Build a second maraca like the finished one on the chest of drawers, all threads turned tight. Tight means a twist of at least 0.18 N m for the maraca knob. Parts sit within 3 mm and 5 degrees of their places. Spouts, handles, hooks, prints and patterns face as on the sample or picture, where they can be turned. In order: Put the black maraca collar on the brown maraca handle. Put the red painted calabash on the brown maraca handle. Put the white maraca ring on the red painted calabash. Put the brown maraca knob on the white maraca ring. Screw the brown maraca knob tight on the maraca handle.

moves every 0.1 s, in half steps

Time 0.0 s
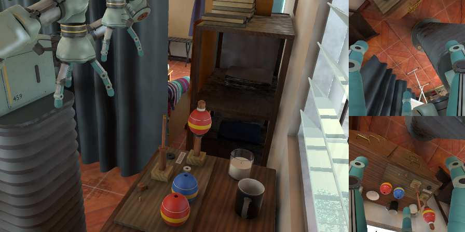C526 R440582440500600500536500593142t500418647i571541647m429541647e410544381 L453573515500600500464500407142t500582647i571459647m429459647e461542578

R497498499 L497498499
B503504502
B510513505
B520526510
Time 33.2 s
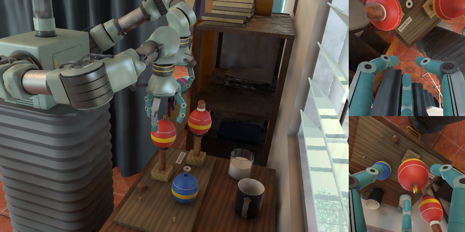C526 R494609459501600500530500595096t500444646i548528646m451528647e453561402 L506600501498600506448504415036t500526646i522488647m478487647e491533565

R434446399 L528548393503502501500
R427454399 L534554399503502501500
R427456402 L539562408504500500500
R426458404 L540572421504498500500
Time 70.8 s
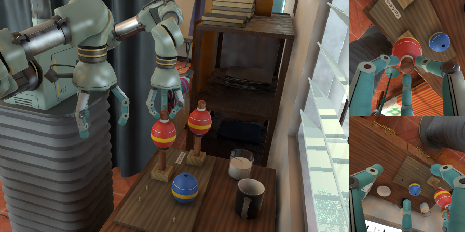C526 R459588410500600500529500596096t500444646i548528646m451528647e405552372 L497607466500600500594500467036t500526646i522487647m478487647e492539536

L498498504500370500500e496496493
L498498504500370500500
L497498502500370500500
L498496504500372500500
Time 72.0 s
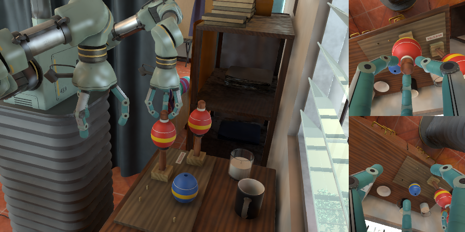C526 R459588410500600500529500596096t500444646i548528646m451528647e405552372 L497607466500600500508500600036t500526646i522487647m478487647e491538536

Lt500490501m505503500
Li496502500
L498498504t500494500i496502500m505503500
Li496502500m505503500
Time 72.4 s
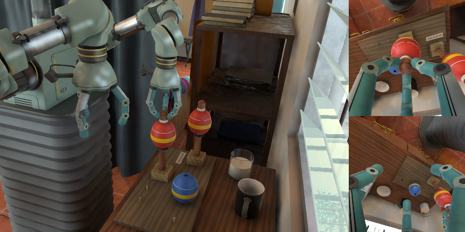C526 R459588410500600500529500596096t500444646i548528646m451528647e405552372 L497607466500600500507500600024t500517647i518489647m482490647e491538536

Lt500498499i499501499m502501499
Lt500493497i494503497m506504496
Lt500489495i489506494m511506493
L498498504500508500500t500488494i486508493m514508492
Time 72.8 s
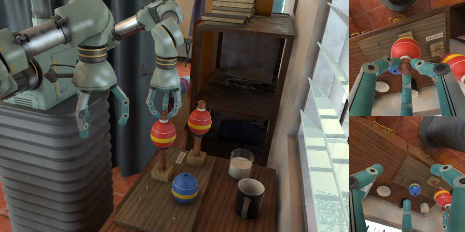C526 R459588410500600500529500596096t500444646i548528646m451528647e405552372 L497607466500600500508500600021t500516646i517490646m484490646e491538536

L498498504500546500500
L498496504500590500500
L498496504500620500500
L497496502498628501500
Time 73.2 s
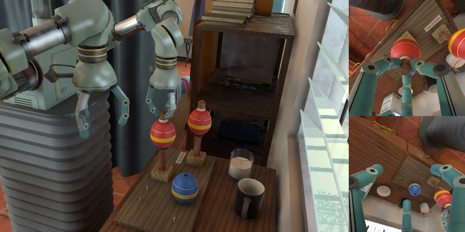C526 R459588410500600500529500596096t500444646i548528646m451528647e405552372 L497607466500600501560499580020t500515646i517490646m484490646e491538536

L497496502498630501500
L499496503497630499500
L499496503499630498500
L498496504499630498500
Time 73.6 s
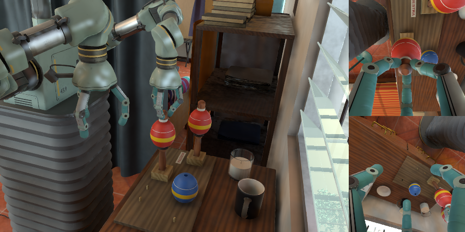C526 R459588410500600500529500596096t500444646i548528646m451528647e404552372 L497607466500600500600500509020t500515646i517490646m484490646e492539536

L496496505500630500500
L498496504500630500500
L498498504500630500500
L497498502500630500500
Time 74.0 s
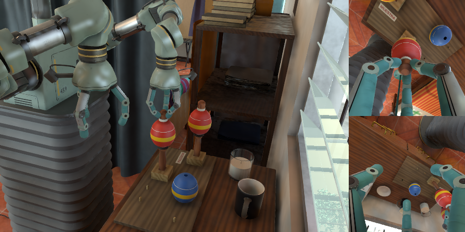C526 R459588410500600500529500596096t500444646i548528646m451528647e404552372 L497607466500600500573500432020t500515646i517490646m484490646e492539536

L498498504500630500500
L498496504500630500500
L498496504500630500500
L498496504500630500500
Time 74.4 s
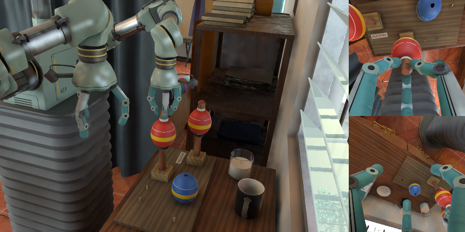C526 R459588410500600500529500596096t500444646i548528646m451528647e404552372 L497607466500600500498500400020t500515646i517490646m484490646e492539536

L499498503500630500500
L499498503498630501500
L498496504500630500500
L498496504500630500500
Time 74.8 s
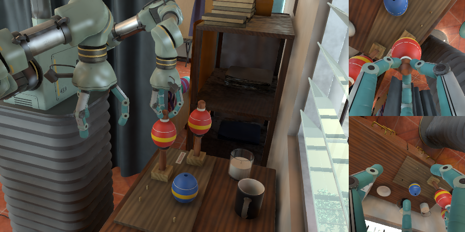C526 R459588410500600500529500596096t500444646i548528646m451528647e404552372 L497607466500600500425500434020t500515646i517490646m484490646e492539537

L498496504500630500500
L498498504500630500500
L498498504500630500500
L498496504500630500500
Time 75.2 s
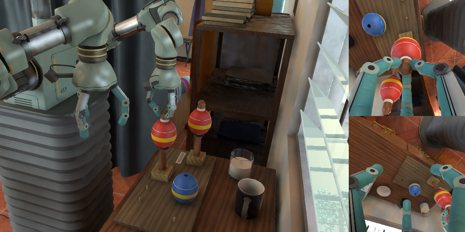C526 R459588410500600500529500596096t500444646i548528646m451528647e405552372 L497607466500600500401500512020t500515646i517490646m484490646e492539537

L499496503500630500500
L499498503500622500500t500490496i488509493m514508493
L498498501500584500500
hold
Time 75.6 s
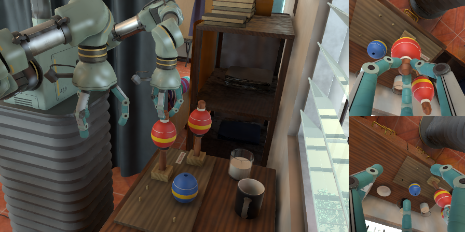C526 R459588410500600500529500596096t500444646i548528646m451528647e405552372 L497607466500600500430500571020t500515646i517490646m484490646e492539537

Lt500492496i490507494m512506494
L498496504t500493497i492506496m510505495
hold
Lt500495498i493505497m507504497
Lt500498499i497502499m503501499
L498498504500490500500t500501500i500499500m499500500
L498498504500450500500t500502500i502499500m498499500
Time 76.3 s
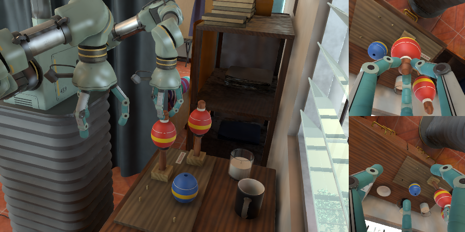C526 R459588410500600500529500596096t500444646i548528646m451528647e405552372 L497607466500600500429500571023t500517647i518490646m483490647e492539536

L498498504500408500500t500503500i503498500m497499500
L498496504500380500500t500504500i503498500m497498500
L499496503499374498500t500507500i505497500m496498500
L499498503499372498500t500506500i502499500
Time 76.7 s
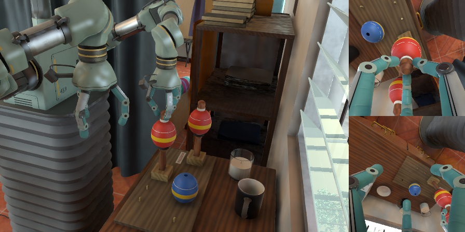C526 R459588410500600500529500596096t500444646i548528646m451528647e405552372 L497607466500600500401500511031t500522647i522488646m479488647e492539536

L498498504500372500500
L498498504500372500500t500502500
L498496504500372500500
L499498503500372500500
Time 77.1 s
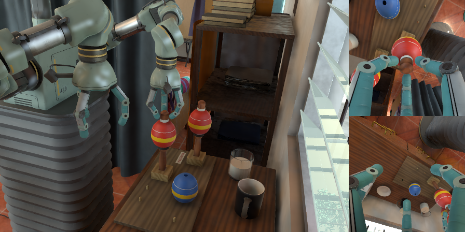C526 R459588410500600500529500596096t500444646i548528646m451528647e405552372 L497607466500600500424500435036t500526647i523487646m478487647e492539536

L499498503500372500500
L498498504500372500500
L498496504499372498500
L498496504499370498500
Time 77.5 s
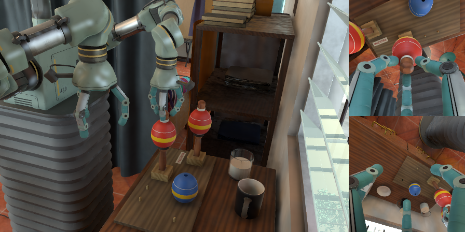C526 R459588410500600500529500596096t500444646i548528646m451528647e405552372 L497607466500600500497500400036t500526647i523487646m478487647e492539536

L499496503500370500500
L499498503500372500500
L497498502500372500500
L497498502500372500500
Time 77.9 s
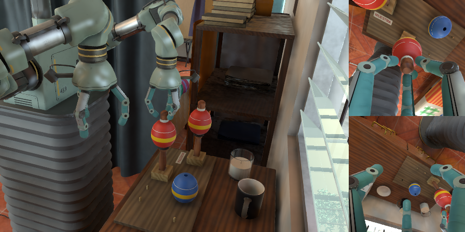C526 R459588410500600500529500596096t500444646i548528646m451528647e405552372 L497607466500600500572500430036t500526647i523487646m478487647e492539536

L498498504500372500500
L499498503500372500500
L499498503500372500500
L499496503500372500500
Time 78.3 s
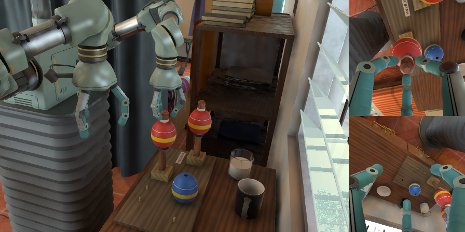C526 R459588410500600500529500596096t500444646i548528646m451528647e405552372 L497607466500600500600500506036t500526647i523487646m478487647e492540536

L498496504500372500500e497496495
L498496504500370500500
L498498504500370500500
L498498504500372500500
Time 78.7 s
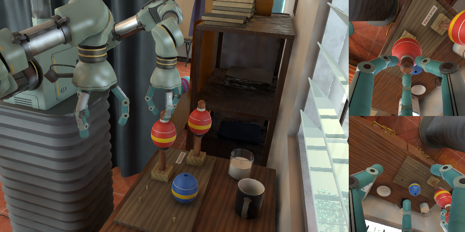C526 R459588410500600500529500596096t500444646i548528646m451528647e405552372 L497607466500600500563500578036t500526647i523487646m478487647e491539536

L499498503500380500500
L499498503500418500500
L498498504500460500500
L498498504
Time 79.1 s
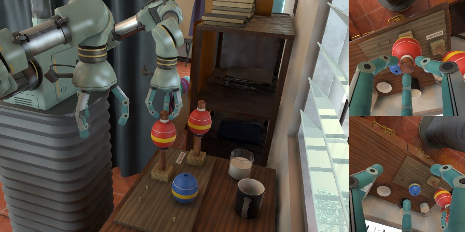C526 R459588410500600500529500596096t500444646i548528646m451528647e405552372 L497607466500600500511500599036t500526647i523487646m478487647e491539536

hold
hold
Lt500491500i493504500m507504500
Lt500489500i490505500m510506500
Lt500497499i497502499m504502499
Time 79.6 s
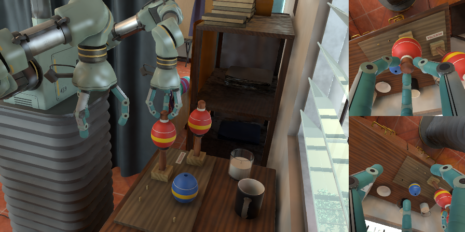C526 R459588410500600500529500596096t500444646i548528646m451528647e405552372 L497607466500600500511500599025t500519647i518490647m482489647e491539536

Lt500491496i489506495m512507494
Lt500484491i481511488m520512487
L498498504t500479489i475514484m525514484
L498498504500524500500t500481490i476513485m524514485
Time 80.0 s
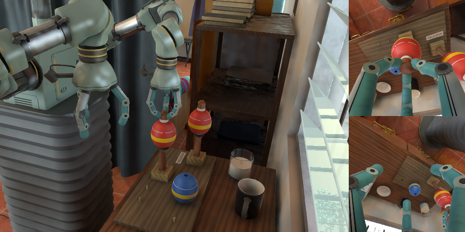C526 R459588410500600500529500596096t500444646i548528646m451528647e405552372 L497607466500600500512500599020t500517645i516491645m484491646e491539536

L498498504500564500500
L498498504500600500500
L498498504500616500500m524513485
L498496504500618500500
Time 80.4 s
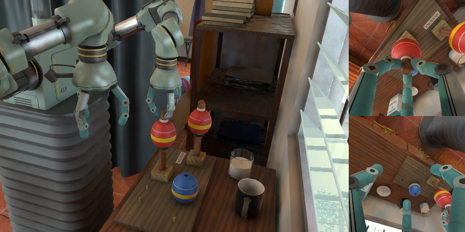C526 R459588410500600500529500596096t500444646i548528646m451528647e405552372 L497607466500600501567500574020t500517646i515490645m484492646e492539536

L499496503498620501500i478515486m525512485
L499496503498620501500
L499498503497620499500
L498498504499618498500
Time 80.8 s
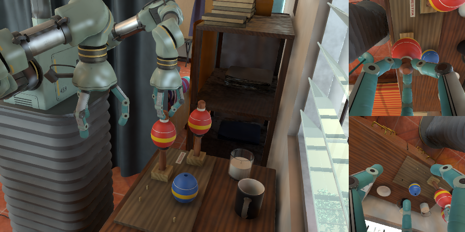C526 R459588410500600500529500596096t500444646i548528646m451528647e405552372 L497607466500600500600500507020t500517646i516490645m484492646e492539536

L497498502499620498500
L497496502500620500500
L497496502500620500500
L498498504500620500500
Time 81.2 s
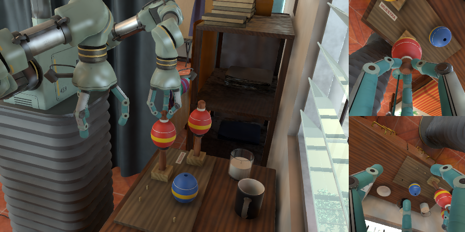C526 R459588410500600500529500596096t500444646i548528646m451528647e405552372 L497607466500600500576500435020t500517646i516490645m484492646e492539536

L498498504500620500500i478516485m525511485
L498498504500620500500
L498498504500618500500
L498498504500618500500
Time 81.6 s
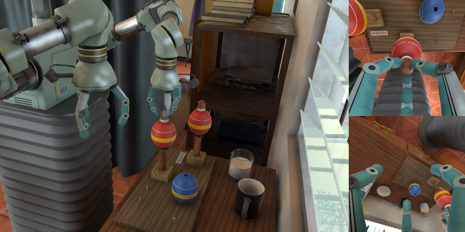C526 R459588410500600500529500596096t500444646i548528646m451528647e404552372 L497607466500600500510500400020t500517646i516491645m485492646e492539536

L498498504498620501500
L498498504498620501500
L499498503500620500500
L498496504500620500500
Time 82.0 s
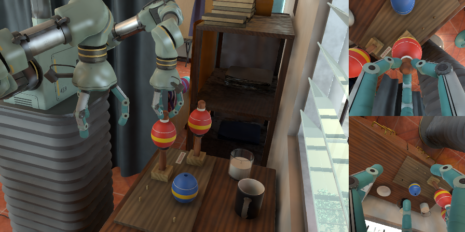C526 R459588410500600500529500596096t500444646i548528646m451528647e405552372 L497607466500600500437500422020t500517646i516491645m485492646e492539536

L498496504500620500500
L498498504500612500500
L499498503500602500500
L499496503500588500500
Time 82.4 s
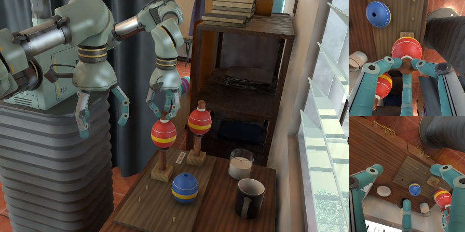C526 R459588410500600500529500596096t500444646i548528646m451528647e405552372 L497607466500600500402500481020t500517646i516491645m484492646e492539536

L498496504500574500500
L498496504500560500500
L498496504500552500500
L499496503500544500500
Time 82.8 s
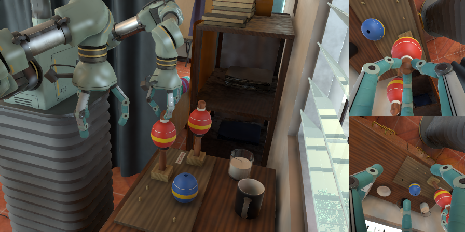C526 R459588410500600500529500596096t500444646i548528646m451528647e405552372 L497607466500600500402500520020t500517646i516490645m484492646e492539536

L498498504500538500500i478517485m525509485
L498498504500532500500
L498496504500530500500
L498496504500528500500
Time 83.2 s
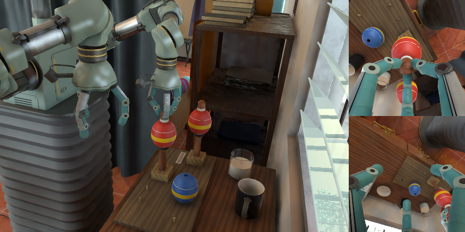C526 R459588410500600500529500596096t500444646i548528646m451528647e405552372 L497607466500600500408500540020t500517646i515490645m484492646e492539536

L499496503500524500500
L499498503500522500500t500482491i479518485m526508485
L498498504500522500500
L498496504500522500500
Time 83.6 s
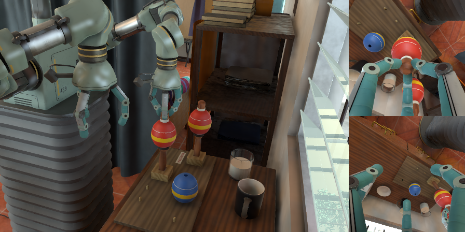C526 R459588410500600500529500596096t500444646i548528646m451528647e405552372 L497608466500600500415500552020t500517646i515490645m484493646e492539536

L498496504498522501500i480519485m527507485
L498496504498522501500
L498498504500520500500
L497498502499518498500
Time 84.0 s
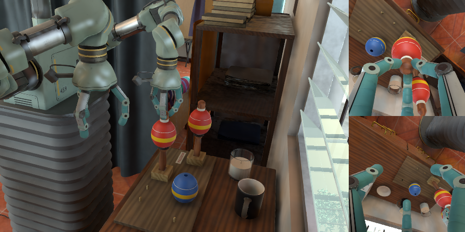C526 R459588410500600500529500596096t500444646i548528646m451528647e405552372 L497608466499600500422499563020t500517646i515490645m484493646e492540537

L497496502499518498500
L497496502500518500500i481520485m528506485
L499496503500518500500
L499498503500514500500
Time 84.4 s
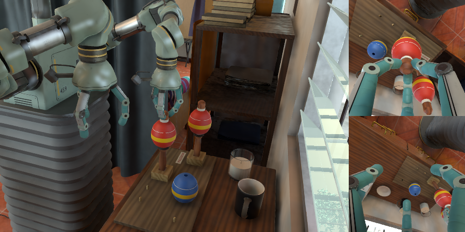C526 R459588410500600500529500596096t500444646i548528646m451528647e405552372 L497607466500600500429500570020t500517646i515490645m483493646e492539536

hold
hold
L498496504i482521485m528505485
hold
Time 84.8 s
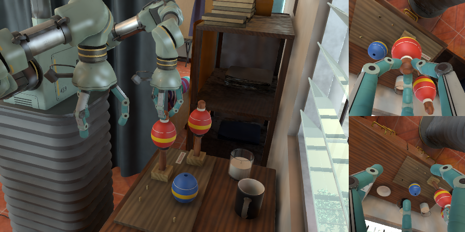C526 R459588410500600500529500596096t500444646i548528646m451528647e405552372 L497607466500600500430500572020t500517646i515490645m484493646e492540536

hold
Lt500491496i489510494m514504494
Lt500499500i499500500m500501500
Lt500501500i501499500m499499500
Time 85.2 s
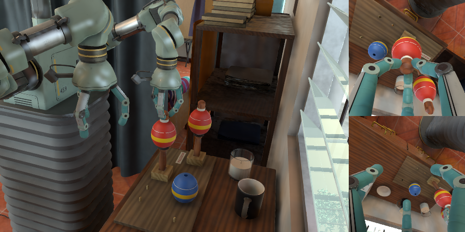C526 R459588410500600500529500596096t500444646i548528646m451528647e405552372 L497607466500600500430500572022t500518646i515489646m482493646e492539536

Lt500502500i502499500m498498500
Lt500503499i503499499m498498499
Lt500503500i503499500
Lm498499500
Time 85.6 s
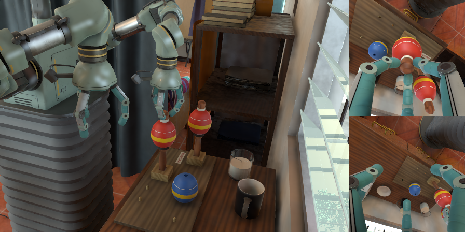C526 R459588410500600500529500596096t500444646i548528646m451528647e405552372 L497607466500600500431500572029t500522646i519487646m480491646e492539536

Lt500503500i502500500m498498500
Li502500500m499497500
Li502500501m499497501
Lt500501501
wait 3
L498488504t500508500i507496500m494496500
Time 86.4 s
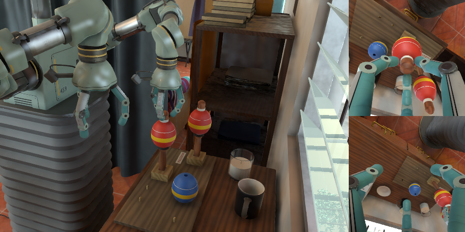C526 R459588410500600500529500596096t500444646i548528646m451528647e405552372 L497607466500600500431500572034t500525647i521487647m478488647e492539536

L498476504t500515500i513493500m487492500
L498452504m488493500
L495434507
L484424521
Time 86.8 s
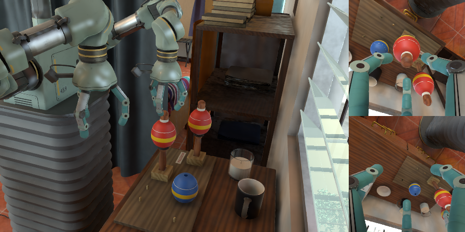C526 R459588410500600500529500596096t500444646i548528646m451528647e405552372 L497600466500600500431500572062t500539647i533481647m466481647e490535537

L474426538
L465438551
L463452556
L467468547
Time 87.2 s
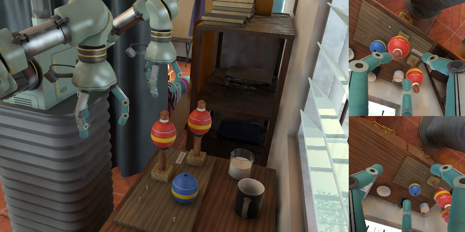C526 R459588410500600500529500596096t500444646i548528646m451528647e405552372 L492589474500600500431500572064t500540647i534480647m465480647e487528545

L478480534
L488490516
hold
hold
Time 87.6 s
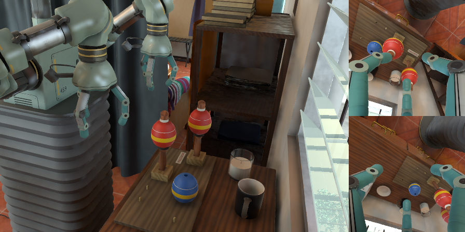C526 R459588410500600500529500596096t500444646i548528646m451528647e404552372 L489586478500600500431500572064t500540647i534480647m465480647e486526549

hold
hold
hold
hold
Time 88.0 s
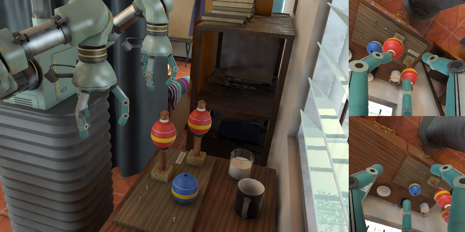C526 R459588410500600500529500596096t500444646i548528646m451528647e404552372 L489586478500600500431500572064t500540647i534480647m465480647e486526549

hold
hold
hold
hold
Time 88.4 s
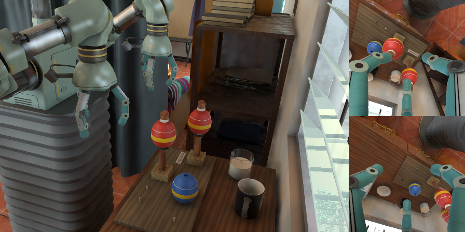C526 R459588410500600500529500596096t500444646i548528646m451528647e405552372 L489586478500600500431500572064t500540647i534480647m465480647e486526549

hold
hold
hold
hold
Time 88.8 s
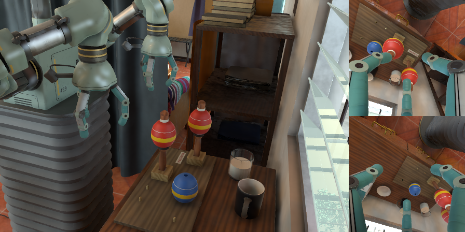C526 R459588410500600500529500596096t500444646i548528646m451528647e405552372 L489586478500600500431500572064t500540647i534480647m465480647e486526548

done
